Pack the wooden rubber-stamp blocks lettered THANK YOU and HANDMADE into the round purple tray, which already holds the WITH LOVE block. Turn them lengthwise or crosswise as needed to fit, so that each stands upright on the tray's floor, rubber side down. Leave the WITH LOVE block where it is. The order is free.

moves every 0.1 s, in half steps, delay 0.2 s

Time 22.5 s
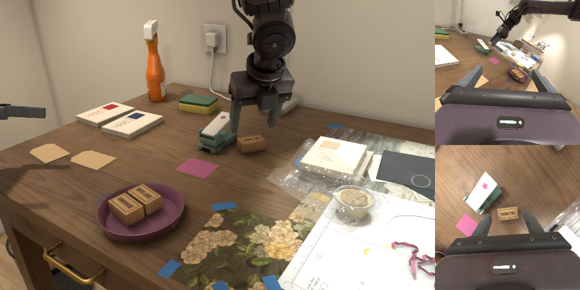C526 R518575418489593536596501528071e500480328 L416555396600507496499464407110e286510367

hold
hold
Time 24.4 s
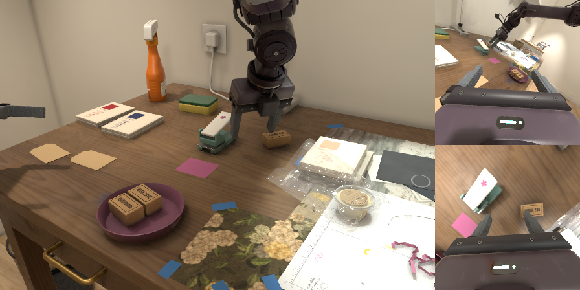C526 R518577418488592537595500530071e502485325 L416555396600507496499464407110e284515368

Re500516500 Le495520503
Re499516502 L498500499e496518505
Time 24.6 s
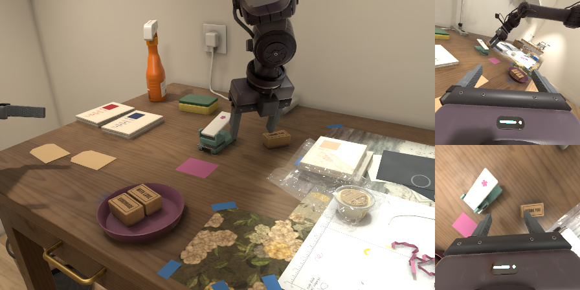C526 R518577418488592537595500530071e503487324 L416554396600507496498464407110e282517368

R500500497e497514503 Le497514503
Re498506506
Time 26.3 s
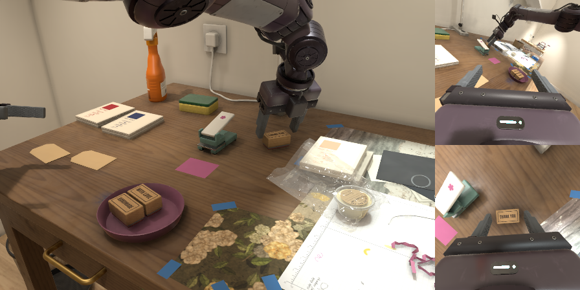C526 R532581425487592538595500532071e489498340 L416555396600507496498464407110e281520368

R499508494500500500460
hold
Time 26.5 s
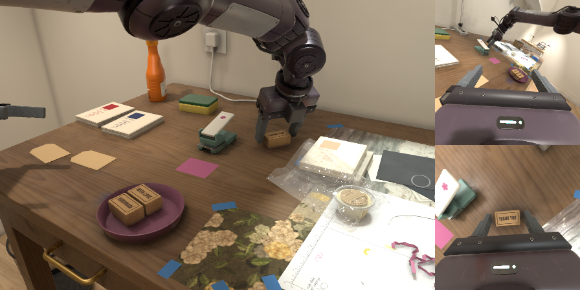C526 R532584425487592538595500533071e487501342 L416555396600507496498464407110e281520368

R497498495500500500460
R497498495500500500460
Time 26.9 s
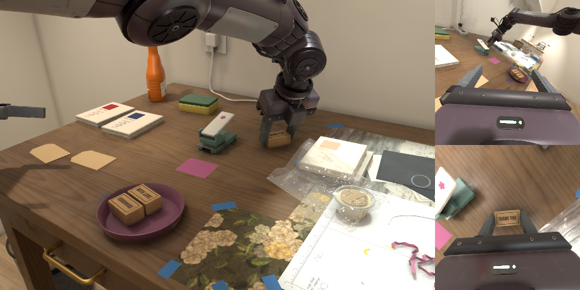C526 R532585425487592537595500533053e486502342 L416555396600507496498464407110e281520368

R497498495503500500490
R499498494500500500500
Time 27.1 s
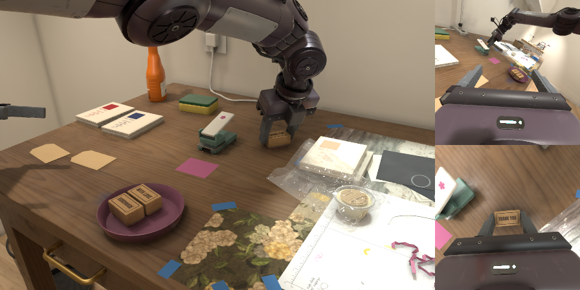C526 R532585425487592538594500533053e486503342 L416555396600507496498464407110e281520368

Re500502500
R497498495
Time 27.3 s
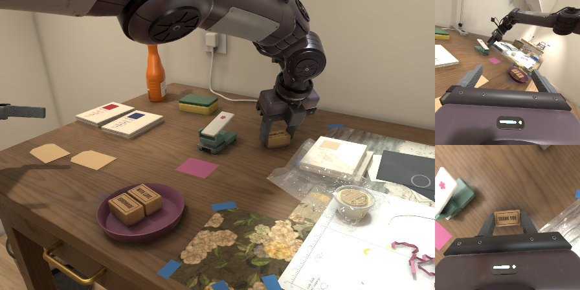C526 R532585425487591538594500533053e487502342 L416555396600507496498464407110e281520368

hold
hold
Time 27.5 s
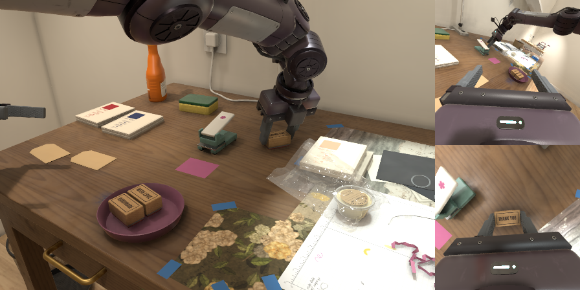C526 R532585425487592538594500533053e487502342 L416555396600507496498464407110e281521368

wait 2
R497496495
R495496493
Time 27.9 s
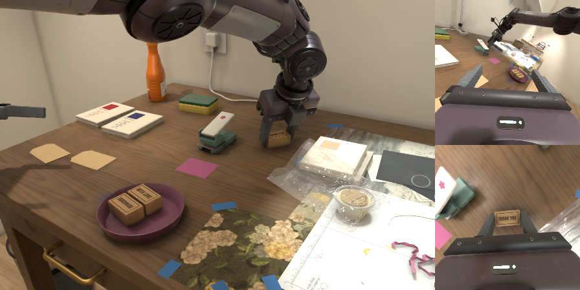C526 R532585425487592538594500533053e487502341 L416555396600507496498464407110e281521369

hold
hold
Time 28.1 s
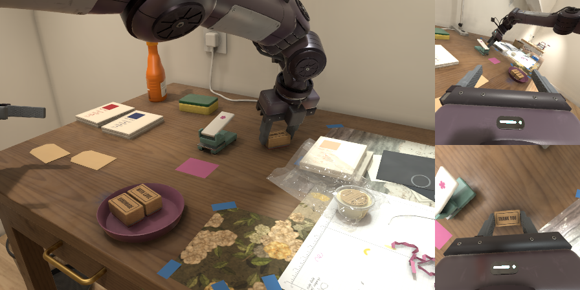C526 R532585425487592538594500533053e488501341 L416555396600507496498464407110e281521369

hold
R499478494
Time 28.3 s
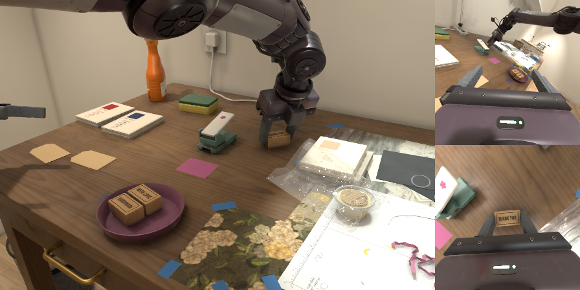C526 R531585425487592538594500533053e488501341 L416555396600507496498464407110e281521368

R498454493
R490430487500496500500
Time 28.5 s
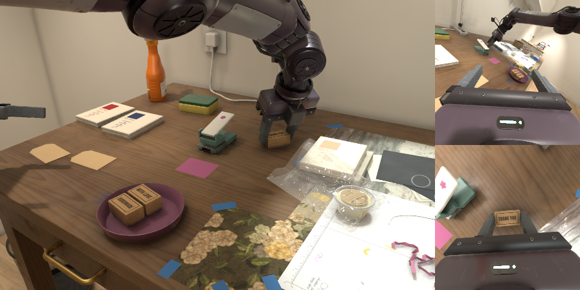C526 R531584425487592538594500533053e488501341 L416555396600507496498464407110e281521368

R480418476500490500500
R466428457499488502500e552452439
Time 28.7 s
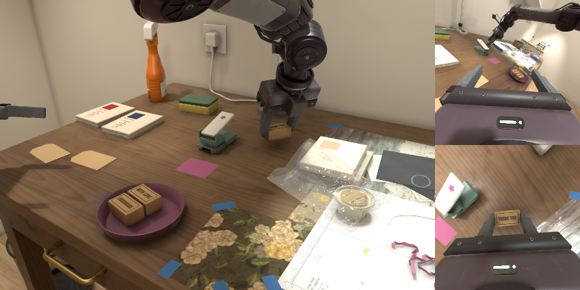C526 R531578425487592538594499533053e491497339 L416555396600507496498464407110e281521368

R449446439499488502500
R440466428499486502500
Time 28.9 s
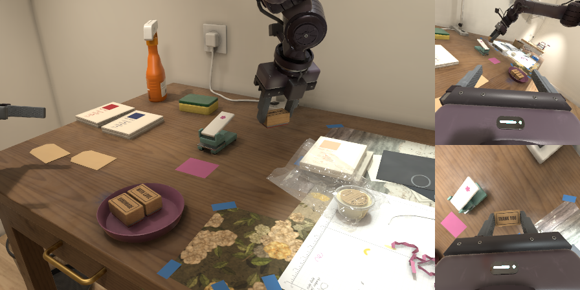C526 R529569422486592538593499537053e496489334 L416555396600507496498464407110e281521368

R433486420499486502500
R427498418499486502500
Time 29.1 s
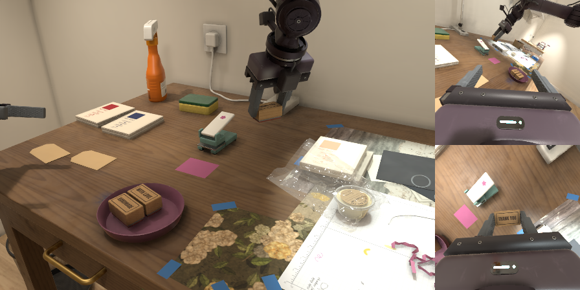C526 R523564415484592537591499541053e504485323 L416555396600507496498464407110e281521368

R427500418499486502500
R429502417500486503500
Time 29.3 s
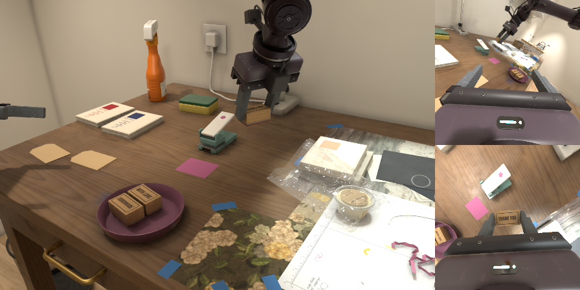C526 R516563406483592536589499546053e509483312 L416555396600507496498464407110e281521369

R429502417500486503500
R430502418499486502500
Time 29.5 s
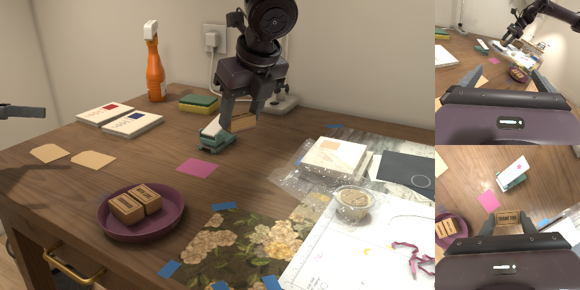C526 R508563397481592535586499551053e512483303 L416555396600507496498464407110e281521369

R429502419499486502500
R429502419499488502500
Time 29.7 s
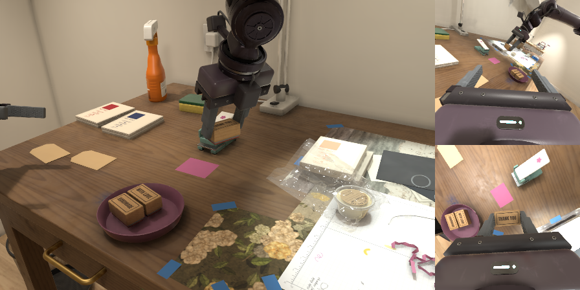C526 R500563388479592534583499555053e514484293 L416555396600507496498464407110e281521369

R430502418499488502500
R432504419500486500500
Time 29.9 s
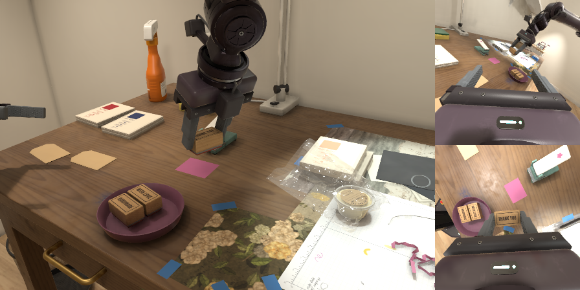C526 R492563379477592533580499559053e514485286 L416555396600507496498464407110e281521369

R435510424500486500500
R447524439499488502500e492506465
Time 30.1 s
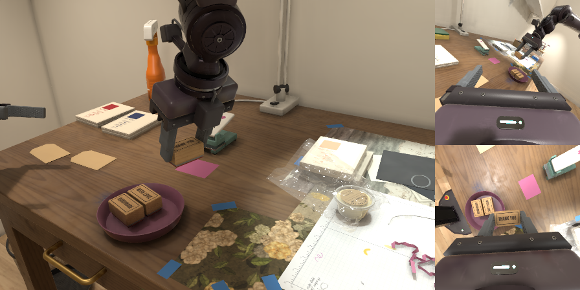C526 R485564370475592531578499563053e514486278 L416555396600507496498464407110e281521369

R461536456499490502500e498504480
R479536475499494502500
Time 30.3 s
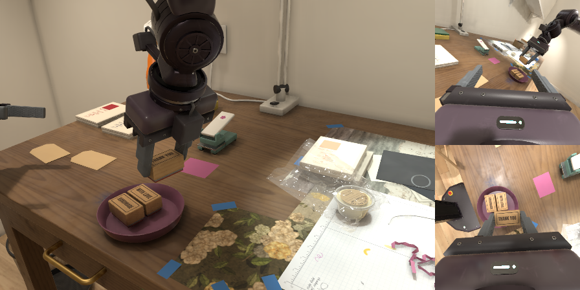C526 R478565362474592530574499567053e513487272 L416555396600507496498464407110e281521369

R492530488500496500500
R495518496500498500500
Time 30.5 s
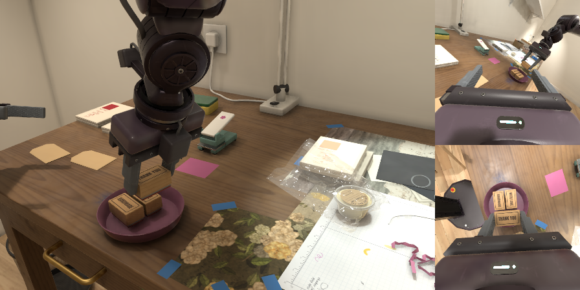C526 R474569358472592529572500570053e512487269 L416554396600507496498464407110e281521369

hold
hold
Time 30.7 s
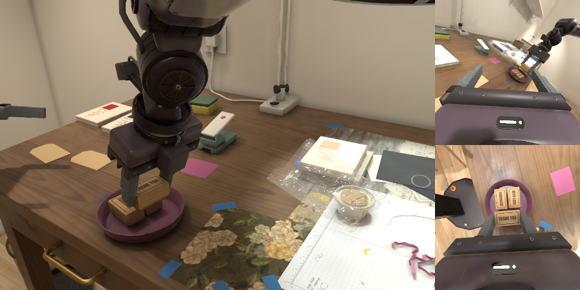C526 R474573357472592528571500570053e512488269 L416555396600507496499464407110e281521369

hold
hold
R502498501
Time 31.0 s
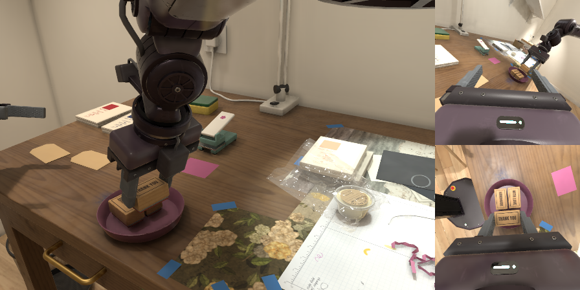C526 R474573358472592528571500570053e512488269 L416555396600507496498464407110e281521369

R503498503
hold
hold
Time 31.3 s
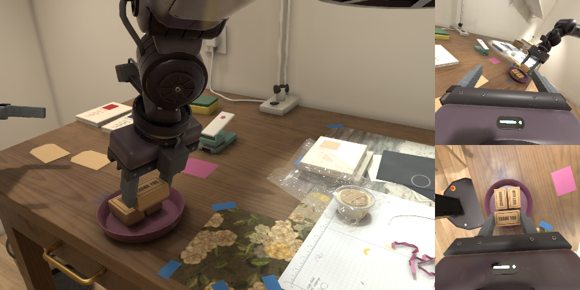C526 R474573358472592528571500570053e512488269 L416555396600507496498464407110e281521369

R498512499
R498524499
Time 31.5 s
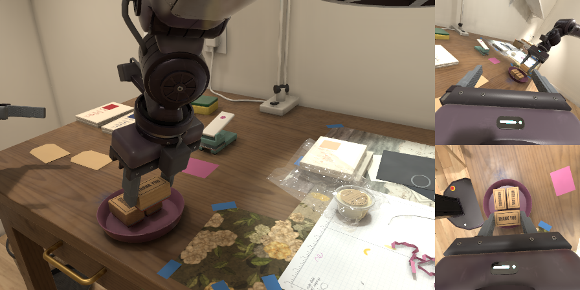C526 R474573358472592528571500570053e513488270 L416555396600507496498464407110e281521369

R498530499
R498532499
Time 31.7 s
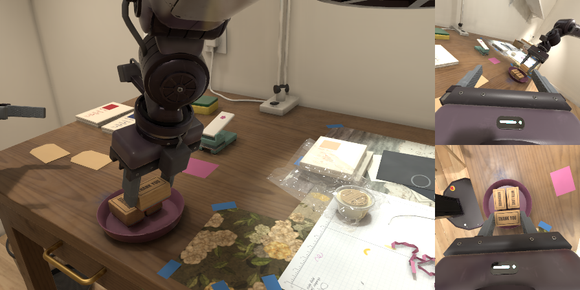C526 R474574358472592528571500570053e513489270 L416555396600507496498464407110e281521369

R498530499
R498524499
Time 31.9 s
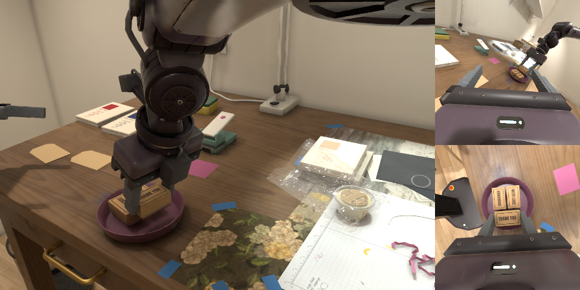C526 R474577358472592528571500570053e513490271 L416555396600507496498464407110e281521369

R500516497
R501508498500500500510
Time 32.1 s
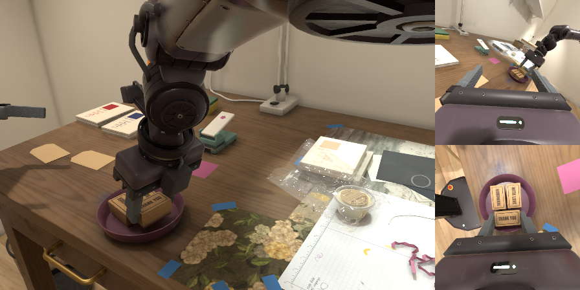C526 R474581358472592528571500570053e513491272 L416555396600507496498464407110e281521369

R500504500500500500505
hold
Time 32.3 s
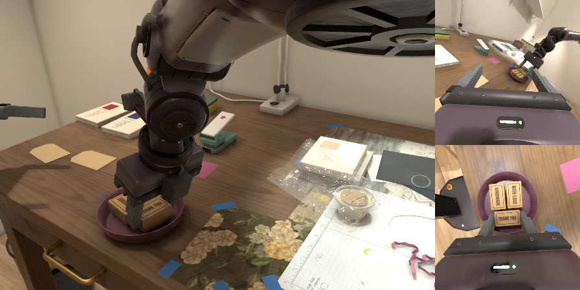C526 R474583358472592528571500570053e513491272 L416555396600507496498464407110e281521369

hold
hold
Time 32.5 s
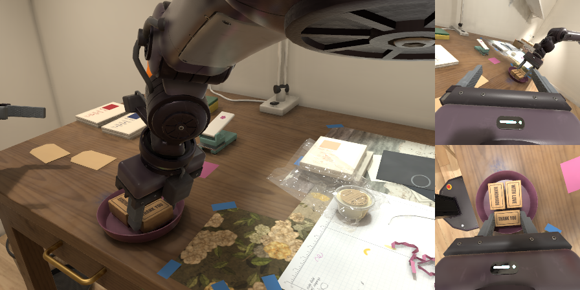C526 R474584358472592528571500570053e513492273 L416555396600507496498464407110e281521369

hold
hold
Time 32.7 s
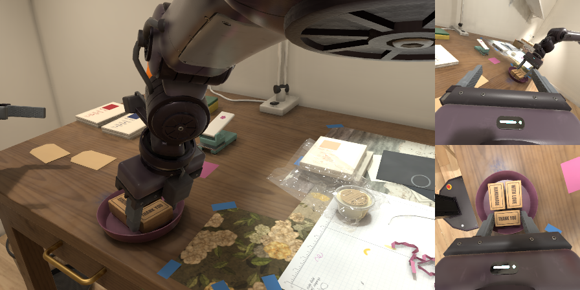C526 R474584358472592528571500570058e513492273 L416555396600507496498464407110e281521369

hold
R500482497
R500464497500500500514
R501446496
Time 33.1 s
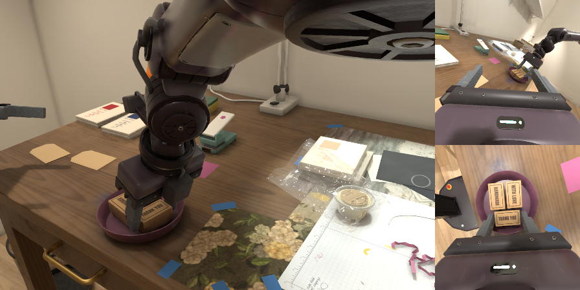C526 R474584358472592528571500570058e513492273 L416555396600507496498464407110e281521369

R509432492500498500540
R525428482500500500534
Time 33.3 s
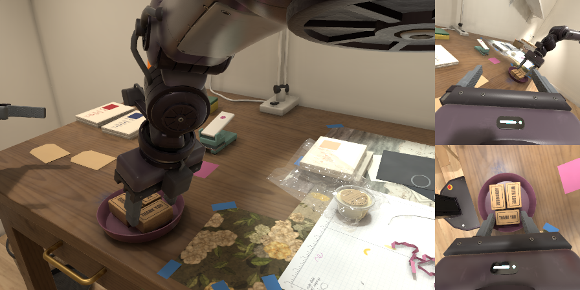C526 R474580358472592528571500570058e513491271 L416555396600507496498464407110e281521369

R540432470498500499531
R549444465
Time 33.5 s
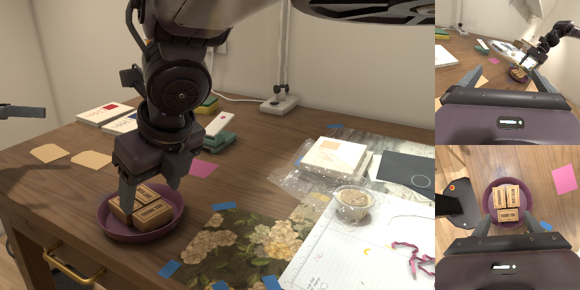C526 R475572357472592528571500571079e512489268 L416555396600507496498464407110e281521369

R551456462
R548470467
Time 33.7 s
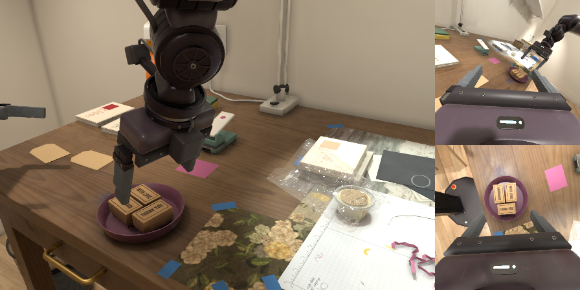C526 R480565354472592528571500570108e511487263 L416555396600507496498464407110e281521369

R540478473
R526486480
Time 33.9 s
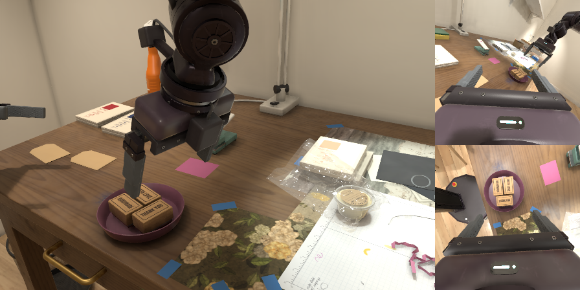C526 R486560350472592528571500571110e509487258 L416555396600507496498464407110e281521369

R517490485
R509494492
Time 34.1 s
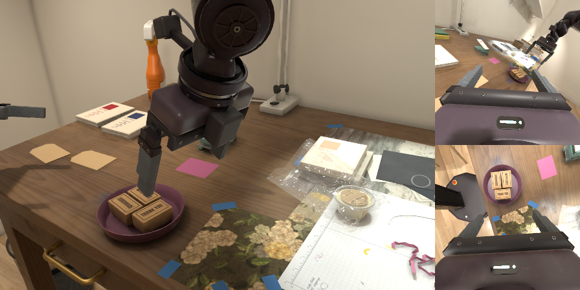C526 R490557347472592528571500571110e508487254 L416555396600507496498464407110e281521369

hold
hold
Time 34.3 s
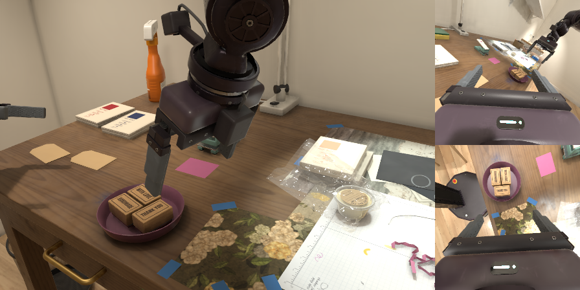C526 R492556346472592528571500571110e507487253 L416555396600507496498464407110e281521369

hold
hold
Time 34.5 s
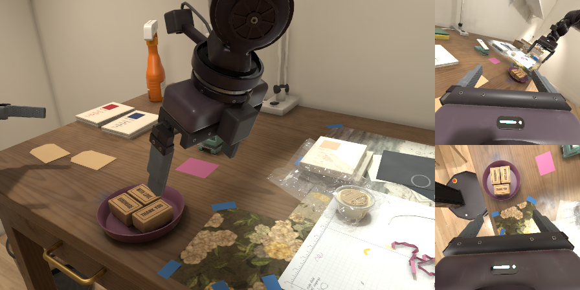C526 R493556345472592528571500571110e507487253 L416555396600507496498464407110e281521369

hold
hold
